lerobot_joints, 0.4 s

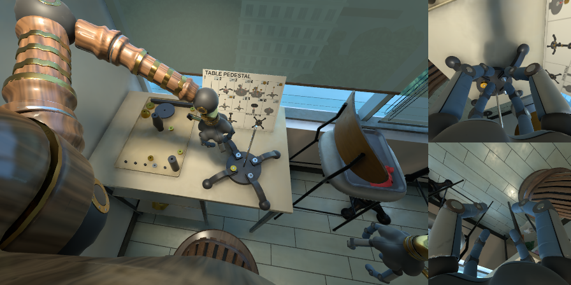R joints 107 89 -128 135 60 -65 -55, 304 -500 933, 0 0 -100, 0 100 0, 80, tips 0 -50 179, 50 0 179, 0 50 179, -50 0 179. L joints 45 100 -120 129 68 -52 -54, 538 140 1015, 15 -13 -98, 81 59 4, 38, tips 0 29 179, 29 0 179, 0 -29 179, -28 0 179. Torso joints 470. Base. Camera 101 20 1701, 52 17 -84, 31 -95 0
{"right_j1.pos": 107.0, "right_j2.pos": 88.6, "right_j3.pos": -128.2, "right_j4.pos": 134.6, "right_j5.pos": 60.1, "right_j6.pos": -64.8, "right_j7.pos": -55.2, "right_grip.pos": 41, "right_thumb_x.pos": 0.0, "right_thumb_y.pos": -49.7, "right_thumb_z.pos": 179.1, "right_index_x.pos": 49.5, "right_index_y.pos": 0.0, "right_index_z.pos": 179.1, "right_middle_x.pos": 0.0, "right_middle_y.pos": 49.5, "right_middle_z.pos": 179.1, "right_ring_x.pos": -49.5, "right_ring_y.pos": 0.0, "right_ring_z.pos": 179.1, "left_j1.pos": 44.9, "left_j2.pos": 99.8, "left_j3.pos": -120.1, "left_j4.pos": 129.1, "left_j5.pos": 68.3, "left_j6.pos": -52.4, "left_j7.pos": -54.0, "left_grip.pos": 19, "left_thumb_x.pos": 0.0, "left_thumb_y.pos": 28.6, "left_thumb_z.pos": 178.8, "left_index_x.pos": 28.8, "left_index_y.pos": -0.3, "left_index_z.pos": 179.0, "left_middle_x.pos": 0.1, "left_middle_y.pos": -28.6, "left_middle_z.pos": 178.9, "left_ring_x.pos": -28.2, "left_ring_y.pos": -0.1, "left_ring_z.pos": 178.6, "t1.pos": 469.6, "forward.pos": 0.0, "left.pos": 0.0, "turn_left.pos": 0.0}

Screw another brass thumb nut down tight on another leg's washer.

{"right_j1.pos": 107.0, "right_j2.pos": 88.6, "right_j3.pos": -128.3, "right_j4.pos": 134.5, "right_j5.pos": 60.1, "right_j6.pos": -64.8, "right_j7.pos": -55.2, "right_grip.pos": 41, "right_thumb_x.pos": 0.0, "right_thumb_y.pos": -49.6, "right_thumb_z.pos": 179.2, "right_index_x.pos": 49.6, "right_index_y.pos": 0.0, "right_index_z.pos": 179.2, "right_middle_x.pos": 0.0, "right_middle_y.pos": 49.6, "right_middle_z.pos": 179.2, "right_ring_x.pos": -49.6, "right_ring_y.pos": 0.0, "right_ring_z.pos": 179.2, "left_j1.pos": 48.8, "left_j2.pos": 98.2, "left_j3.pos": -116.2, "left_j4.pos": 123.4, "left_j5.pos": 75.8, "left_j6.pos": -57.5, "left_j7.pos": -30.6, "left_grip.pos": 19, "left_thumb_x.pos": 0.0, "left_thumb_y.pos": 29.1, "left_thumb_z.pos": 178.8, "left_index_x.pos": 29.5, "left_index_y.pos": -0.6, "left_index_z.pos": 179.1, "left_middle_x.pos": -0.5, "left_middle_y.pos": -28.3, "left_middle_z.pos": 178.3, "left_ring_x.pos": -28.1, "left_ring_y.pos": -0.5, "left_ring_z.pos": 178.3, "t1.pos": 470.1, "forward.pos": -0.1, "left.pos": 0.2, "turn_left.pos": 0.0}
